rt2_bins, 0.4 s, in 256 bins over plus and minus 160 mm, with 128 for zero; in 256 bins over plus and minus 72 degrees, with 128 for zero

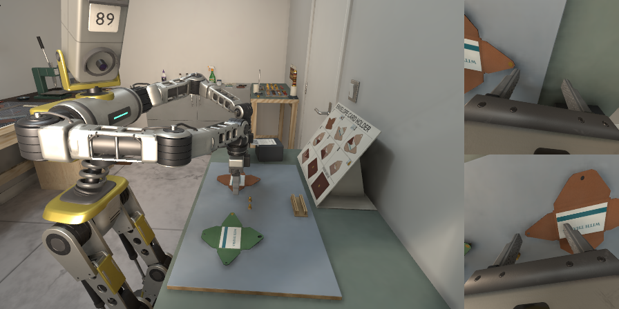R 452 103 34, 0 0 -100, -10 99 0, 80. L 438 335 36, 0 0 -100, -10 99 0, 80. Base. Camera 581 -729 494, -16 91 -38, 98 17 0

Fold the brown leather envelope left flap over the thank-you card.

0 128 128 120 128 128 128 69 129 123 121 128 128 128 69 128 128 128
